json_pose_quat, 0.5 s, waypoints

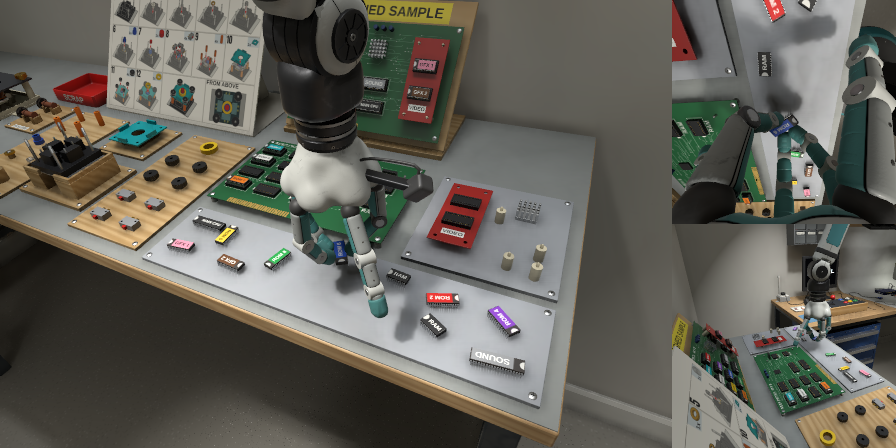R 511 46 46, 0 0 -100, -80 60 0, 13, tips 0 -15 146, 100 -33 140, 8 12 146, -8 12 146, -100 -33 139. Camera 269 -257 406, 48 60 -64, 74 -67 -7
{"arm": {"position": [0.511, 0.046, 0.046], "rotation": [0.003, -0.447, 0.894, 0.000], "gripper": 0.013, "thumb": [0.000, -0.015, 0.146], "index": [0.100, -0.033, 0.140], "middle": [0.008, 0.012, 0.146], "ring": [-0.008, 0.012, 0.146], "little": [-0.100, -0.033, 0.139]}}

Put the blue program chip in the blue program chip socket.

{"arm": {"position": [0.538, 0.127, 0.064], "rotation": [-0.001, -0.082, 0.997, -0.003], "gripper": 0.000, "thumb": [0.000, -0.007, 0.142], "index": [0.094, -0.030, 0.143], "middle": [0.006, 0.005, 0.142], "ring": [-0.006, 0.007, 0.143], "little": [-0.090, -0.029, 0.144]}}
